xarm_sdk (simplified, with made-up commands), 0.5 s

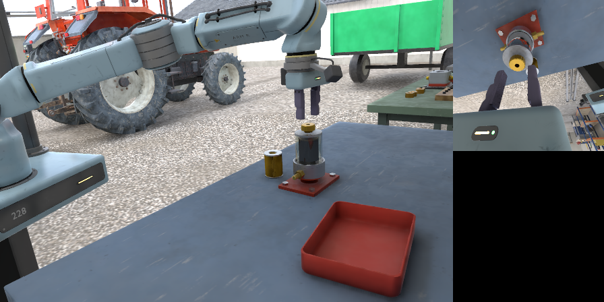R 695 269 168, 0 -1 -100, -45 -89 1, 38. Base. Camera 850 -453 324, -41 86 -30, 91 40 -9
arm.set_servo_cartesian([695.0, 269.3, 168.1, 179.5, 0.1, -27.0])
arm.set_gripper_position(449)
base.move(0.0, 0.0, 0.0)

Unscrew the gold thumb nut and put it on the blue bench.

arm.set_servo_cartesian([697.0, 273.5, 137.4, 179.6, 0.0, -27.1])
arm.set_gripper_position(0)
base.move(-0.2, 0.1, 0.0)
